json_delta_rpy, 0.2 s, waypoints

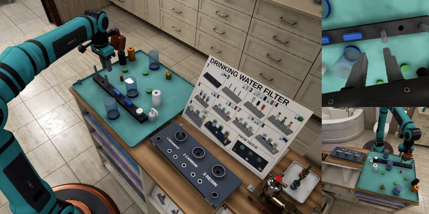R 637 131 158, 0 -1 -100, 18 98 -1, 28. Camera 48 -571 844, 55 38 -74, 54 -84 -3

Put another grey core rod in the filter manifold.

{"arm": {"position": {"x": 16.2, "y": 78.1, "z": -6.0}, "rotation": {"roll": 0.6, "pitch": -0.2, "yaw": 0.5}}}
